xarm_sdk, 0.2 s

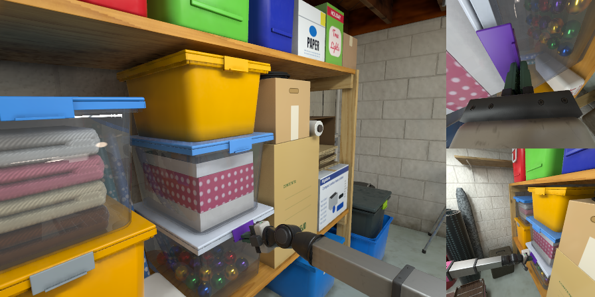R 972 -108 279, 94 2 -35, -35 0 -94, 4. Camera 427 523 749, 71 -69 -16, -70 -71 -4
arm.set_servo_cartesian([972.5, -108.2, 278.9, -110.7, 0.4, -89.0])
arm.set_gripper_position(40)

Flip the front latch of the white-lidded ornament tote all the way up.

arm.set_servo_cartesian([966.3, -107.3, 285.0, -120.7, 0.6, -88.6])
arm.set_gripper_position(0)
